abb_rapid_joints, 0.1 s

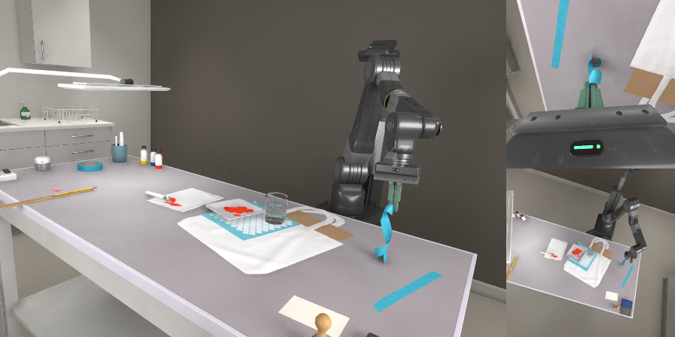R joints -40 29 79 1 67 -146, 486 285 152, 5 7 -100, 10 -99 -6, 2. Torso joints 453. Camera 1458 490 450, -79 -57 -23, -59 80 7
MoveAbsJ [-40.5,28.6,79.3,1.3,67.2,-145.8], vmax, fine, tool0;
g_MoveTo 1.6;
Set_torso [453.2];

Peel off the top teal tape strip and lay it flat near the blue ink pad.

MoveAbsJ [-40.8,27.0,81.1,1.4,64.0,-136.6], vmax, fine, tool0;
g_MoveTo 0.0;
